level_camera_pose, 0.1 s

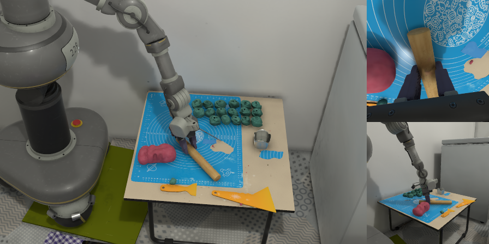R 37 1254 1214, 20 97 -11, 82 -10 57, 29. Camera 1283, 1 68 73, 100 -1 0
R509814553520597489582490557029

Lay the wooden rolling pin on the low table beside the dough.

R509815553521597489582489557043
